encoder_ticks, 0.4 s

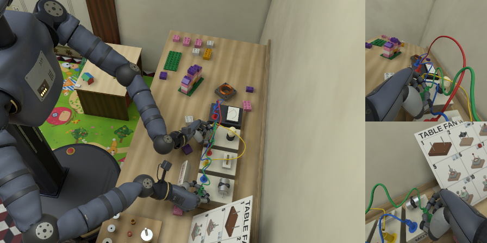R joints 58 45 -84 91 -1 -39 150, 683 -192 68, 54 63 -55, 76 -65 1, 2, tips 18 34 107, 18 57 107, 7 45 62, -10 43 56, -22 42 51. L joints 56 -5 -76 53 -13 -97 171, 695 32 70, 86 7 -50, 5 -100 -5, 1, tips 19 -35 107, 18 -57 109, 6 -45 63, -10 -43 56, -22 -42 50. Torso joints 683. Base. Camera 644 -663 1104, -6 58 -81, 99 15 4
2709,2564,1098,3084,2037,1603,3755,2,18,34,107,18,57,107,7,45,62,-10,43,56,-22,42,51,2686,1990,1179,2652,1904,943,3988,1,19,-35,107,18,-57,109,6,-45,63,-10,-43,56,-22,-42,50,683,0,0,2048

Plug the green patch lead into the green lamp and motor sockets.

2707,2564,1099,3084,2035,1603,3756,6,20,31,108,19,60,107,7,45,62,-10,43,55,-22,42,51,2686,1989,1179,2650,1905,945,3988,6,18,-31,107,18,-63,107,6,-43,74,-10,-41,65,-21,-39,59,683,0,0,2048
